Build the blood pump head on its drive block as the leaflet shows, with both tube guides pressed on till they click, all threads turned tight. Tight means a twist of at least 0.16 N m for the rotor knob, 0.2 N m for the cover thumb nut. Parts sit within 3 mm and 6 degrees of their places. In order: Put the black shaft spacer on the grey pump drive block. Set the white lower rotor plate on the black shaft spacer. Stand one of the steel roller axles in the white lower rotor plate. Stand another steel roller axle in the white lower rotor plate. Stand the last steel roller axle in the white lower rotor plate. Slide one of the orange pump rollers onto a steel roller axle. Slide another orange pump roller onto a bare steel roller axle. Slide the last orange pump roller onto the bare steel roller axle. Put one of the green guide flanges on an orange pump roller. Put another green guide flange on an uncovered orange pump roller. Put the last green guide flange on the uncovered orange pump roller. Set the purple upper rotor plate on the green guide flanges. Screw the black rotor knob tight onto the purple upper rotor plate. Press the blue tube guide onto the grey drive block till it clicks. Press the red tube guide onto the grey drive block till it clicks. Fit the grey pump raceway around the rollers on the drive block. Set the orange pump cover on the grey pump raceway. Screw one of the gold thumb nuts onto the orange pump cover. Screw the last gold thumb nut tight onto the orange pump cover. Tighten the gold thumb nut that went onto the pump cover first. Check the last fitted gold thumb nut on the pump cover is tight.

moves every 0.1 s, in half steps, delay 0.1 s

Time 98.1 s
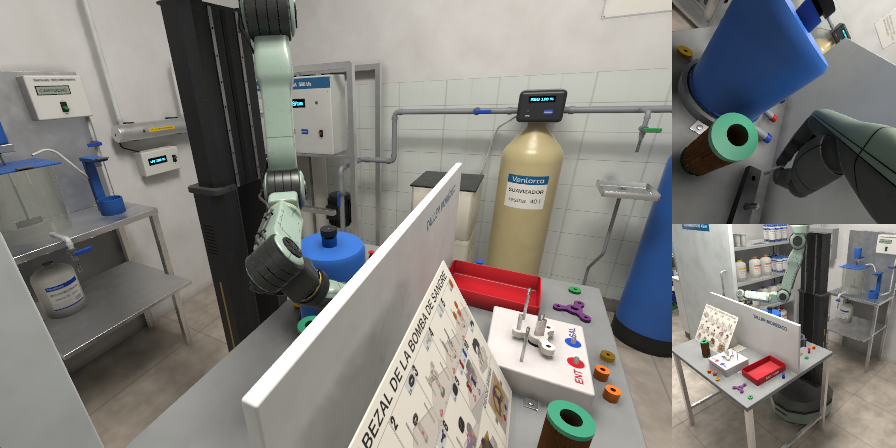C524 R500621378524595483566497575000t519544648i522566650m508553577r486551568e464563445

R479434531487520473500
R483422530485520474500
R487412528485520474500
R495404523485518478500
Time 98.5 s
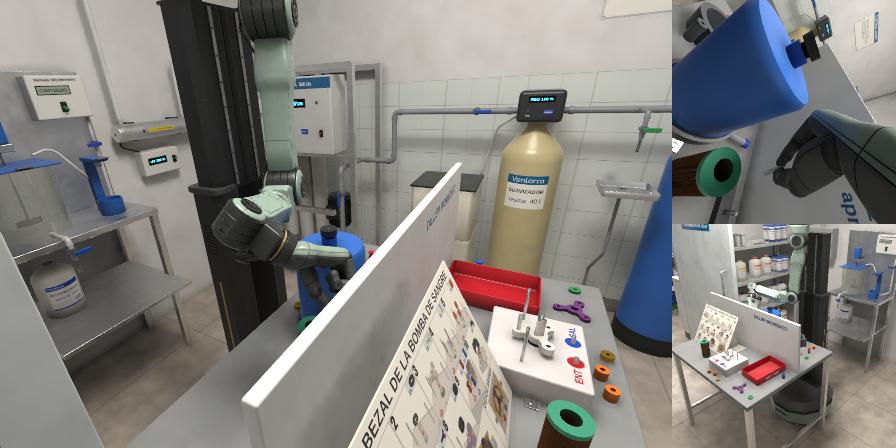C524 R497604384539586467576490564000t519544648i522566650m508554576r486552567e461566462

R500398520486514480500
R508398515488512483500
R515398508492510487500
R524398501495506491500
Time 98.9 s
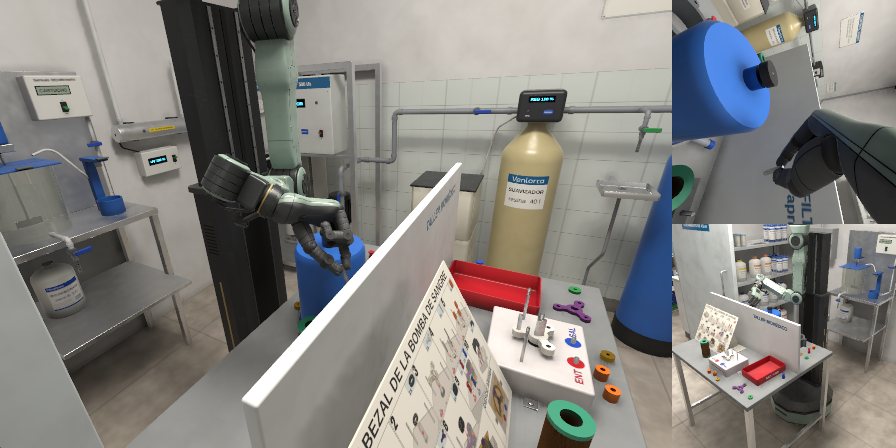C524 R497581387545577455581486557000t519544648i522566650m508554576r486552567e462567472

R532398498497504492500
R544402497
R556408493502498496500
R570422492506496499500t503511497
